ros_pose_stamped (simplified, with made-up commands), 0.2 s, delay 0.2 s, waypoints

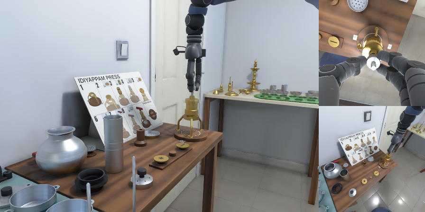R 655 -338 225, 0 0 -100, 28 -96 0, 19, tips 0 -21 178, 15 20 179, -15 20 179. Base. Camera 183 575 355, 56 -80 -21, -82 -58 1
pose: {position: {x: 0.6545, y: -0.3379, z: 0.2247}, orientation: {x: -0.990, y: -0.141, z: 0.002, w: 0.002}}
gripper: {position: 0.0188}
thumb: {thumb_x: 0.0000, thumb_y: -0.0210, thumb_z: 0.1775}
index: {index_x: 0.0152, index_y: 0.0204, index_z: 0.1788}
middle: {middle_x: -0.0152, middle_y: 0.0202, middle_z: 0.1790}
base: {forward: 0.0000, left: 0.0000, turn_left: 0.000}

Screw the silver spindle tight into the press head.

pose: {position: {x: 0.6559, y: -0.3377, z: 0.2236}, orientation: {x: -1.000, y: -0.010, z: 0.002, w: 0.001}}
gripper: {position: 0.0023}
thumb: {thumb_x: 0.0000, thumb_y: -0.0083, thumb_z: 0.1720}
index: {index_x: 0.0152, index_y: 0.0110, index_z: 0.1747}
middle: {middle_x: -0.0152, middle_y: 0.0103, middle_z: 0.1746}
base: {forward: 0.0000, left: -0.0001, turn_left: -0.001}
